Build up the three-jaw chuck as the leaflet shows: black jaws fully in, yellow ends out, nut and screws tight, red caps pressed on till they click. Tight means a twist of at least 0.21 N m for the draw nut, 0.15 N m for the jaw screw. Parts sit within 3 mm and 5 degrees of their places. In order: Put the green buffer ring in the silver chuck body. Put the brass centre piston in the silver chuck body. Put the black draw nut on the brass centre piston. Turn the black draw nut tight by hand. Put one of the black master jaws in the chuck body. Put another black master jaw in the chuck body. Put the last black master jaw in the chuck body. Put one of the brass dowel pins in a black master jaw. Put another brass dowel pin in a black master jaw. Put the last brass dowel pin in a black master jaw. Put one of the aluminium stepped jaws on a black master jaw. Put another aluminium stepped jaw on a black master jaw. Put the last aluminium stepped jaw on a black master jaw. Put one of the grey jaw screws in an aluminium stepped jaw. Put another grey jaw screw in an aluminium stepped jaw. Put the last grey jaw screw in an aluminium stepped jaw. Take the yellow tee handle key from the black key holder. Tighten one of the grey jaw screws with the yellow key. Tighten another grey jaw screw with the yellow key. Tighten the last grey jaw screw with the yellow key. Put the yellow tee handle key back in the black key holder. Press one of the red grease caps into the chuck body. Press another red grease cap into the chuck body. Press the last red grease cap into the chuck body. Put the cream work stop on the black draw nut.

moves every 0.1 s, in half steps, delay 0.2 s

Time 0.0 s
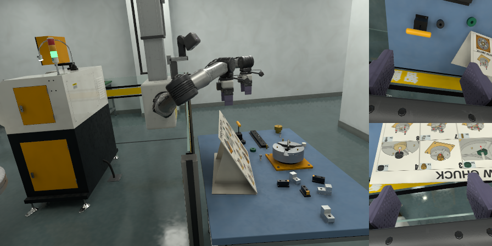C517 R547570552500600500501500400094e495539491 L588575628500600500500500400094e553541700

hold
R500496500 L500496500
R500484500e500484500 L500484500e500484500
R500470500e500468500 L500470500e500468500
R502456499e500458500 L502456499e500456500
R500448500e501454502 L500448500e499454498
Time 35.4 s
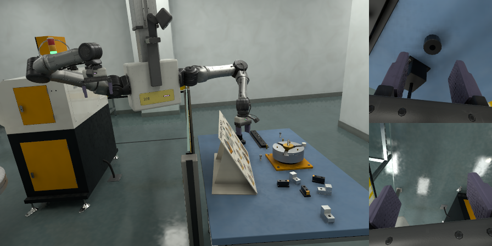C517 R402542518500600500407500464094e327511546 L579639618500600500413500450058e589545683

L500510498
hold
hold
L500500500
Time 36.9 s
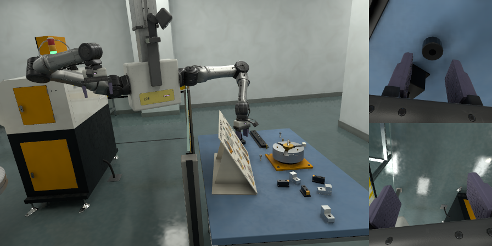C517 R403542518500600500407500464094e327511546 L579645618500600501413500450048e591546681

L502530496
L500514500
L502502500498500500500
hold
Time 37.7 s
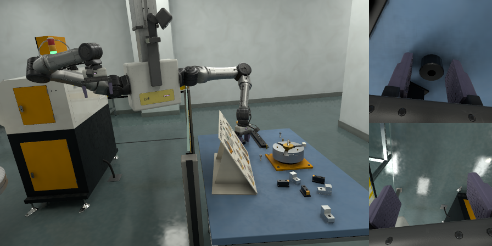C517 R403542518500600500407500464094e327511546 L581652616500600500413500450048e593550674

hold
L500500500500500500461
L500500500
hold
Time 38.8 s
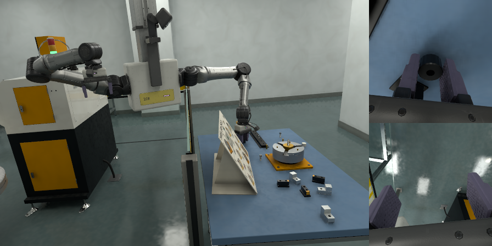C517 R402541518500600500407500464094e327511546 L581646616500600500414500450031e591547678

L529422450500452500500
L539452431500432502500
L545472419500420502500
L549476417500418500500
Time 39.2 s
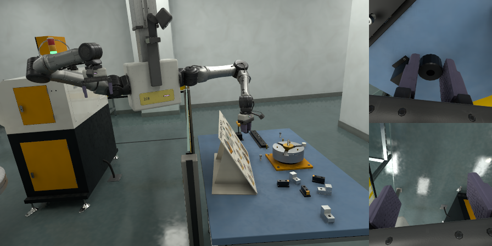C517 R402542518500600500407500464094e327511546 L585631609500600500429500429031e590545682

L549478419500418500500
L549478419500416500500e521510430
L549478417500416498500e517504426
L549478417500416498500e513502426
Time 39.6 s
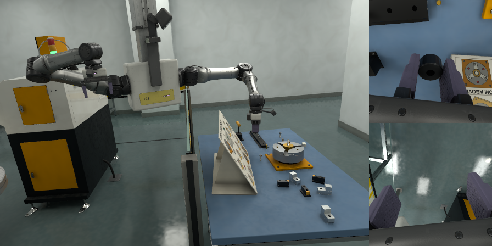C517 R402542518500600500407500464094e327511546 L595626592499600500483500402031e594548669

L547480419500416500500e509506428
L547480421500418500500e507504424
L547480419500418498500e503502424
L549476417500416498500e499502422
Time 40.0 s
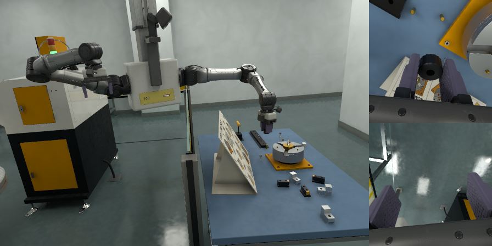C517 R402542518500600500407500464094e327510546 L607621572499600500550501413031e598549649

L549478419500416500500e495500420
L547480421500418500500e491500418
L543482429500426498500e489504420
L535486439500438498500e487504430
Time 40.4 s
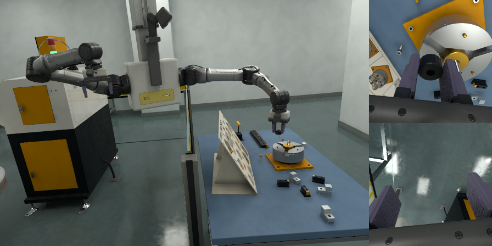C517 R402542518500600500407500464094e327510546 L617616555499600500591501458031e597550631

L523504460500460498500e489506450
L512522480500478498500e493512470
L506522494e496510486
Le498500498
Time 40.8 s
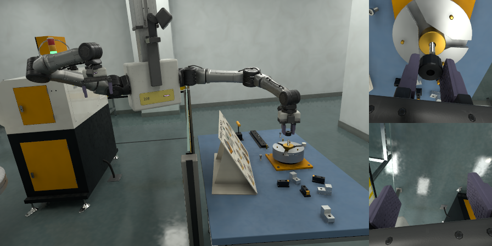C517 R403541518500600500407500464094e327511546 L622616545500600500599500488031e595551621

hold
hold
L500502502
L500504502
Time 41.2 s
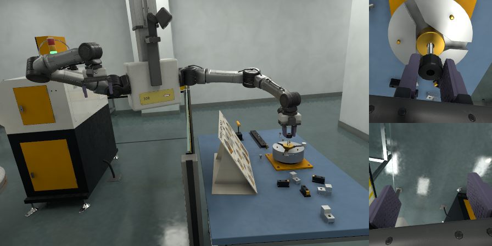C517 R403541518500600500407500464094e327510546 L623618545500600500600500490031e594551619

L500506502
L500508500
L500510500
L500512500
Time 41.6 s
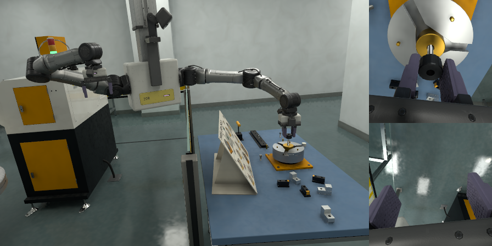C517 R402542518500600500407500464094e327510546 L623619545500600500600500490031e594552619

L500512500
L500510500
L500510498
L500510498
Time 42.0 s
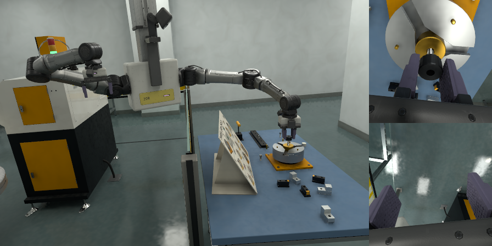C517 R402542518500600500407500464094e327510546 L623622545500600500600500490031e594553619

L500512500
L500512500
L500510500
L500510500
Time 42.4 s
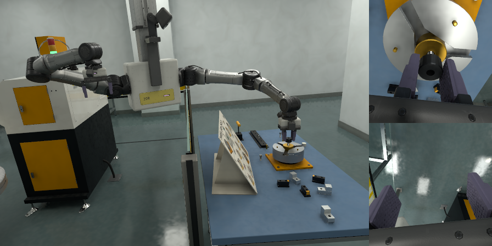C517 R402542518500600500407500464094e327510546 L623624545500600500600500490031e594555618

L502510500
L500510500
L500510500
hold
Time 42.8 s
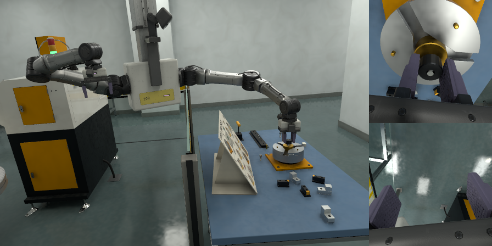C517 R402542518500600500407500464094e327510546 L623627545500600500600500490031e593556617

hold
L500502500498504500500
L500502500498524500500
L500502500500550500500
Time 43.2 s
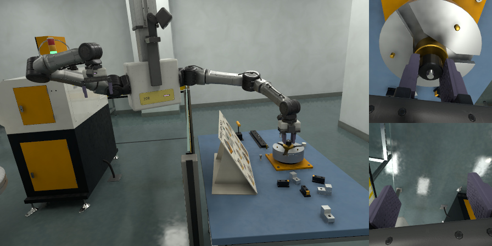C517 R403542518500600500407500464094e327510546 L623627545500600500600500490031e593556617

L500502500502582500500
L500502500500606500500e500498496
L500502500500618500500
L500502500500622500500
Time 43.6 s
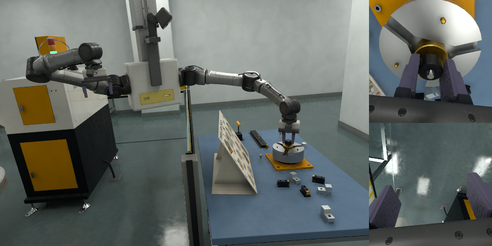C517 R403542518500600500407500464094e327510546 L623627545500600500580500439031e593556618

L500502500500622500500
L500502500500620500500e500500496
L500502500500620500500
L500502500500620500500
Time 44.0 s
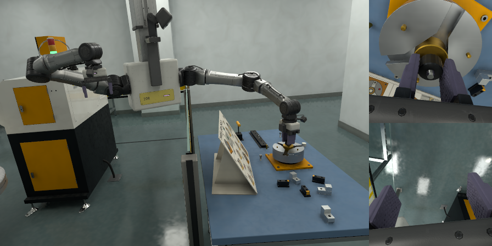C517 R403542518500600500407500464094e327511546 L622627545499600500515500401031e593557618

L500502500500620500500
L500502500500620500500e500498496
L500502500500620500500
L500502498500620500500
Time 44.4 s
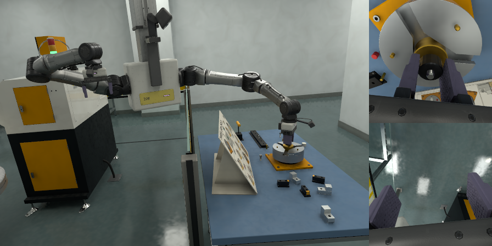C517 R403542518500600500407500464094e327511546 L622627545499600500433500426031e593557618

L500502498500620500500
L500502498500620500500e498498502
L500502500498620500500
L500502500498620500500
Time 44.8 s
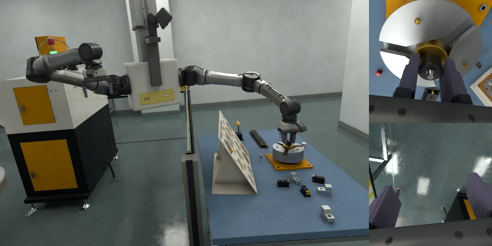C517 R403542518500600500407500464094e327511546 L623627545500600501400500504031e593557617

L500502500500620500500
L502502500500620498500e500498500
L502502500500620498500
L502502500500620498500
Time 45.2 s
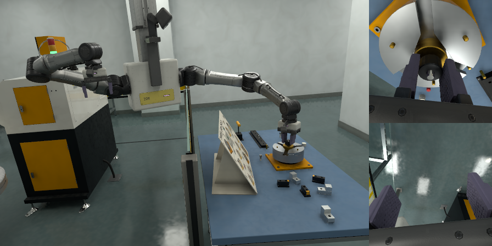C517 R402542518500600500407500464094e327511546 L622627545500600500439500580031e593558618

L502502500500620500500e500498498
L502502500500620500500
L502502498500620498500
L502502498500616498500
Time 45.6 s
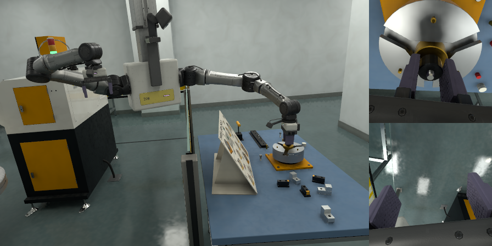C517 R402542518500600500407500464094e327511546 L622628545500600500533500594031e593557618

L502502498498596500500
L502502498500568500500e498496502
L502502498500538500500
hold
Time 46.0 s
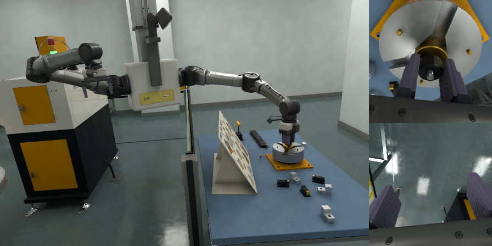C517 R402542518500600500407500464094e327511546 L622628545500600500584500555031e593558618

hold
hold
L500498498500500500500
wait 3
L500500498500500500510
hold
hold
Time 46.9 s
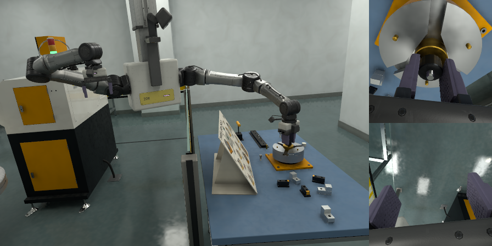C517 R402542518500600500407500464094e327511546 L622628545500600500589500545031e593557618

hold
L500500502500490500500
L502502502500466500500
L502502500500440500500
